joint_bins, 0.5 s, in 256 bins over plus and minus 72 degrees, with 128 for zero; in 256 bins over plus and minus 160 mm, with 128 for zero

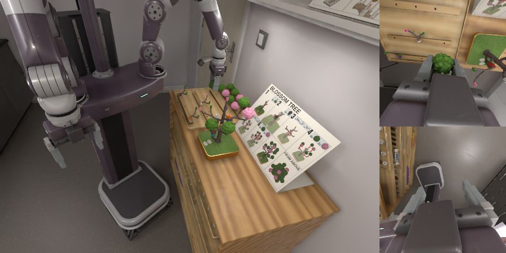R joints 15 -1 21 124 0 36 -14, 323 -257 268, 0 0 -100, 0 -100 0, 94. L joints 50 9 24 118 -4 29 9, 252 426 222, -2 3 -100, 82 -57 -4, 49. Torso joints 771. Base. Camera 788 -317 701, -52 56 -65, 70 71 6

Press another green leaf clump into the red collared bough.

128 128 128 128 128 128 128 255 97 121 125 130 129 137 158 106 128 128 128 128
